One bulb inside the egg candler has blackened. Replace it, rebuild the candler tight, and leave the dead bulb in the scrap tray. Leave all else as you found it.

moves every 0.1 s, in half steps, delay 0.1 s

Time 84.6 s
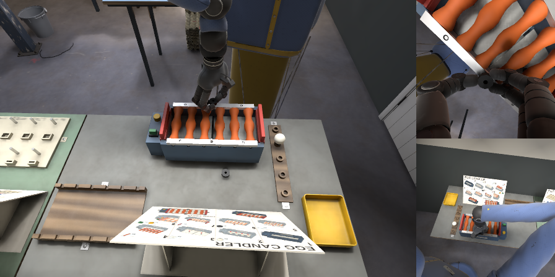C556 R502654392500600500429500429018t500476658i515516660m485517660e407521406

hold
hold
R503498500500502500500t500506497i500494497m500495497
R503498500500504500500t500499500i500499500m500499500
R503498500500504500500t500499500i500501500m500501500
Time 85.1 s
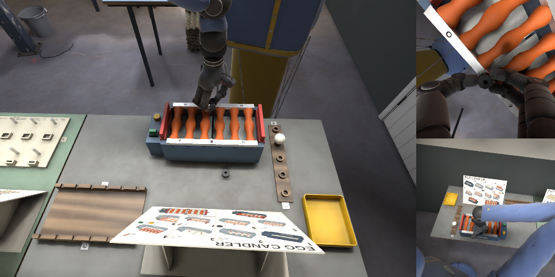C556 R502654392500600500429500429019t500475659i515517660m485517660e407521406

R504498502500506500500t500498500i500503500m500503500
R504498502500514500500t500497500i500504500m500504500
R503498500500524500500t500493500i500511500m500510500
R501498502500552500500t500495500m500511500e497500505
R503498503500580500500t500499500i500506500m500507500
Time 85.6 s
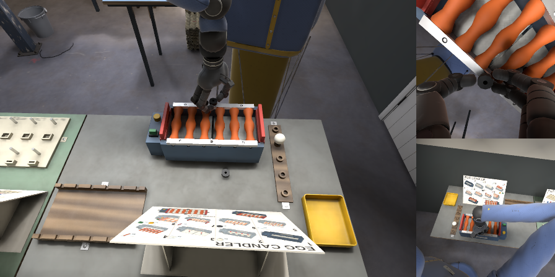C556 R502654392500600500411500455037t500468659i515527660m485528660e407521407

R504498502500592500500m500502500
R501498502500594500500t500502500m500499500e495510504
R501498502501594502500
R504498502500594500500e497506503
R504498502498594501500
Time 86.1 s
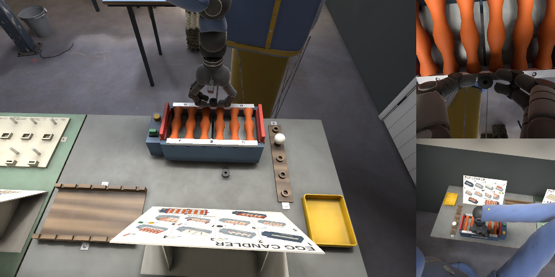C556 R502654392500600500410500543035t500470659i515528660m485528660e406522406

R501498502500594500500
R503498500500592500500e491506505
R501498502500592500500
R504498502501594502500e496506501
R504498502501594502500
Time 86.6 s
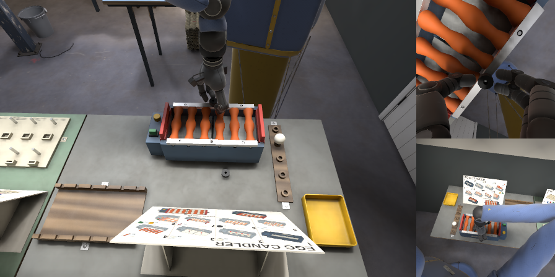C556 R502655392500600500469500595035t500470659i515528660m485528660e406523406

R503498500498594501500e497502503
R501498502498594501500
R501496502500592500500
R503498500500592500500e491506505
R503498500500594500500
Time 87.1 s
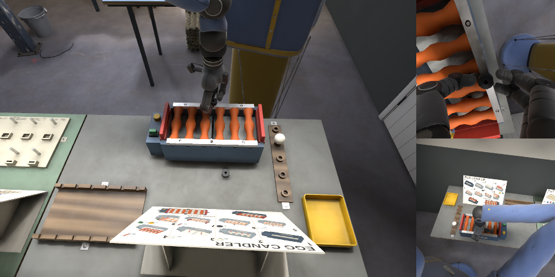C556 R502654392500600500563500578035t500470659i515528660m485528660e406524406

R504498502500594500500e495504504
R504498502500594500500
R503498500500594500500
R501498502500592500500e494506505
R501498502500594500500
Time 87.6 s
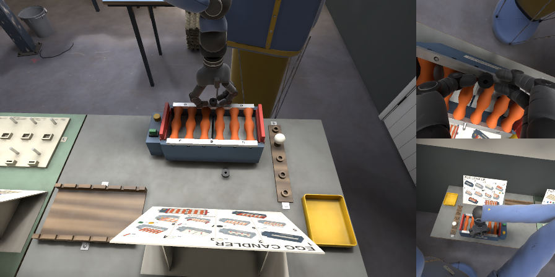C556 R502654392500600500600500499035t500470659i515528660m485528660e405525406

R504496502500594500500
R504498502500592500500e495504504
R501498502500594500500
R501498502500594500500
R503498503500594500500e495506504
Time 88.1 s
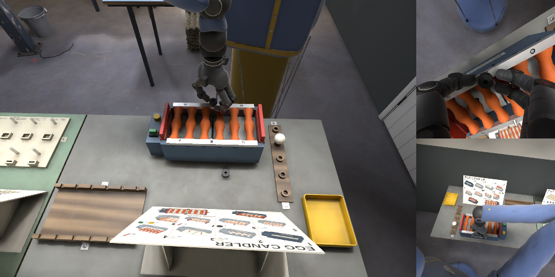C556 R502654392500600500561500421035t500470659i515528660m485528660e405526406

R503498500500594500500
R503498500500574500500
R504498502500536500500
R504498502500510500500
hold
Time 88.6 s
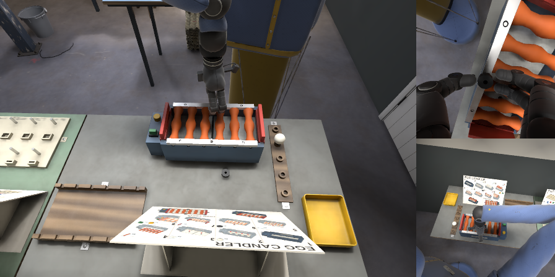C556 R502655392501600500521500402035t500470659i515528660m485528660e405527406

R501498502
Rt500505500i500495500m500495500
hold
Ri500495500m500495500
Rt500498500i500495500m500495500
Ri500495500m500495500
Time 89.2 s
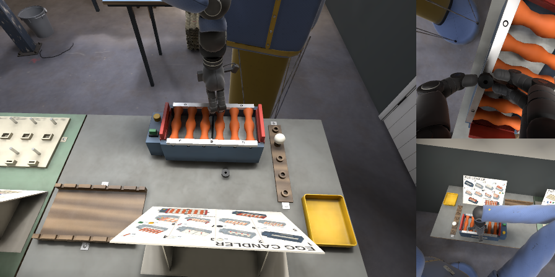C556 R502654392501600500522500402026t500474659i515522660m485522660e404527406

Ri500495500m500495500
Ri500494500m500495500
Ri500500499m500495500
Rt500502500i500499499m500499500
Rt500505498i500497498m500498498
Rt500509497i500493497m500495497
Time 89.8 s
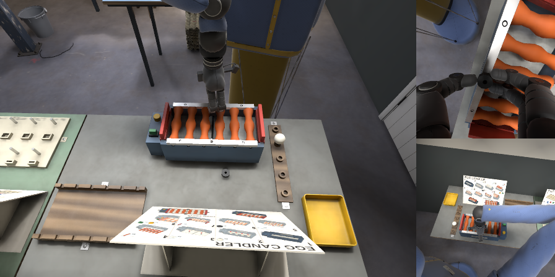C556 R502654392501600500522500402022t500473659i515519660m485517661e404527406

Rt500511495i500490495m500492495
R504496502500482500500t500508497i500492497m500493497
R503496500500444500500t500508497i500491497m500492497e501494504
R501496502498416501500t500509496i500490496m500492497
R503496503498408501500t500511495m500492496
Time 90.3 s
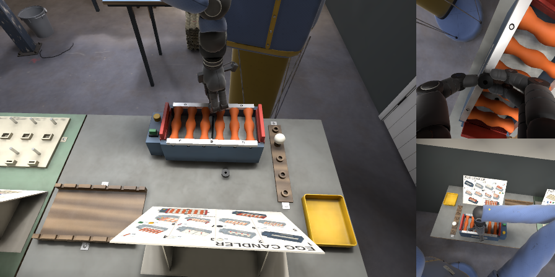C556 R502654392500600500556500417018t500476658i515517660m485516660e405526406

R501496502501406502500t500512494i500489494m500491495e495500504
R501498502501406502500
R503498500500406500500m500490495e495498504
R501496502500406500500i500489495
R501496502500406500500e495498507
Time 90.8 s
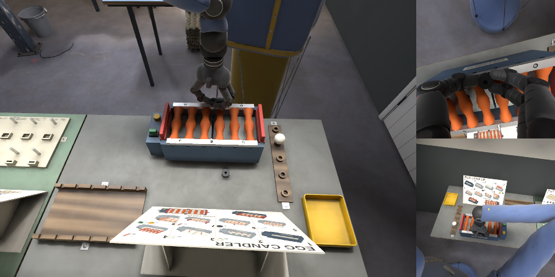C556 R502655392500600500599500483017t500477658i515517660m485516660e405525406

R503496500500408500500
R501496502500408500500e492500507
R501496502500406500500
R503496500500406500500e498498504
R503496500500408500500
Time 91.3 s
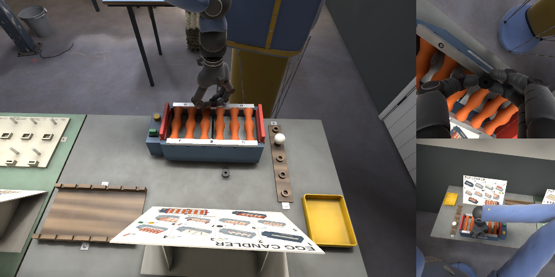C556 R502654392500600500574500567017t500477658i515517660m485516660e406524406

R501496502500406500500e497498505
R501496502500406500500
R503496500500406500500e495498504
R503496500500408500500
R503496500498408501500e493500504
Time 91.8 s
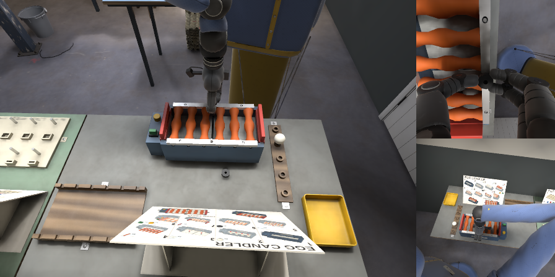C556 R502654392500600501485499599017t500477658i515517660m485516660e406523406

R503496500499406498500e497498508
R503496500500406500500
R501496502500406500500
R503496500500406500500e492500507
R503496500500408500500
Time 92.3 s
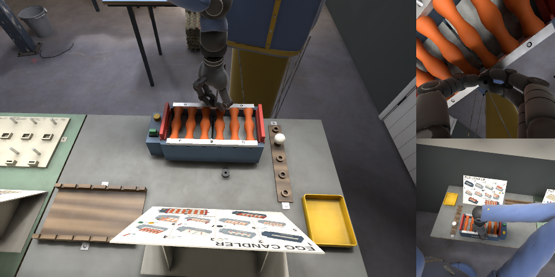C556 R502654392500600500413500550017t500477658i515516660m485516660e407522406

R503496500500408500500e497496505
R503496500500406500500
R503496500500406500500
R503496500500408500500e491500508
R503496500500406500500
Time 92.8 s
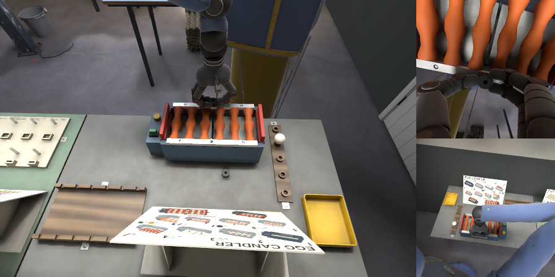C556 R502654392500600500407500464017t500477658i515516660m485516660e407522406

R503496500500412500500e495498507
R503496500500448500500
R503496500500482500500
hold
hold
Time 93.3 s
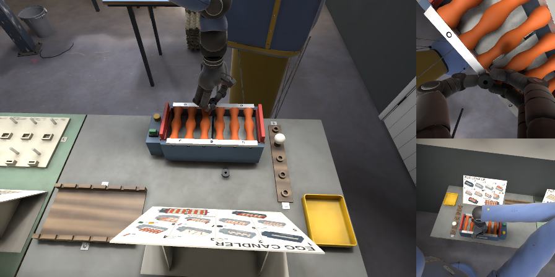C556 R502654392500600500430500428017t500477658i515516660m485515660e407521406

R503496500500502500500t500508496i500492496m500493497
R503496500500504500500t500503499i500497499m500498499
R503498500500504500500t500499500i500501500m500501500
R504498502500506500500t500498500i500502500m500502500
R504498502501514502500t500497500i500503500m500503500
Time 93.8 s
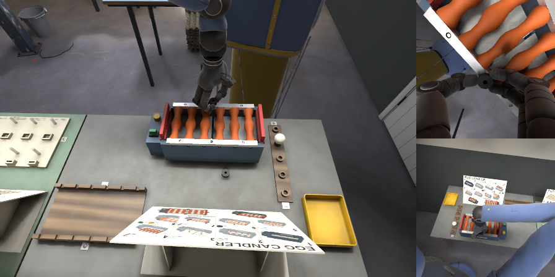C556 R502654392500600500428500431021t500474659i515518661m485517660e407521407

R501498502501526502500t500496500i500504500m500504500
R501498502500552500500t500493500i500511500m500512500e492500507
R503498503500580500500t500496500i500509500
R504498502500592500500t500499500i500505500m500506500
R503498500500594500500t500502500e491508505
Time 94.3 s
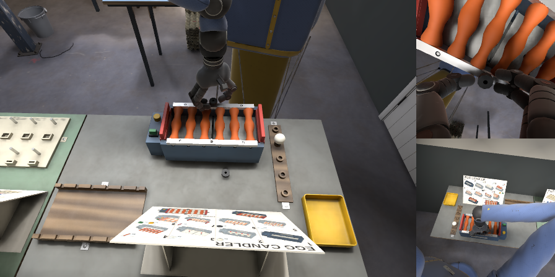C556 R502654392500600500401500490037t500469659i515528661m485529661e407522406

R501498502500594500500
R504498502498594501500
R504498502498594501500e496504501
R503498500500592500500
R501498502500592500500e492504507
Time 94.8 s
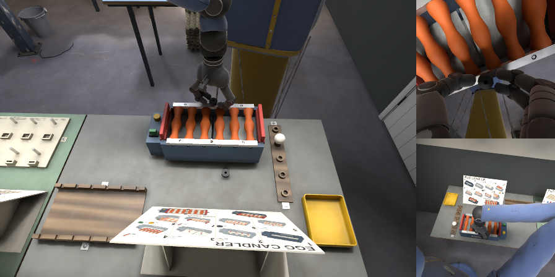C556 R502654392500600500424500565036t500470659i515528661m485529661e406523406

R501498502500594500500
R504496502500594500500
R504498502500594500500e497504503
R503498500501594502500
R503498500501594502500
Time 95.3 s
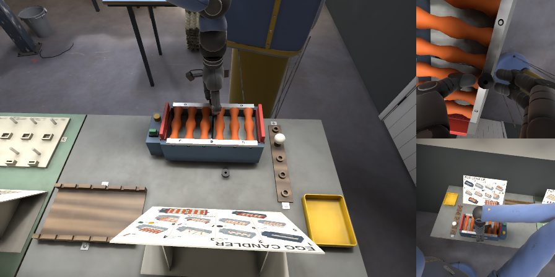C556 R502654392500600500505500600036t500470659i515528661m485529661e406523406

R501498502500594500500e490510506
R501498502498592501500
R503498503500592500500e495504504
R504498502500594500500
R503496500500594500500
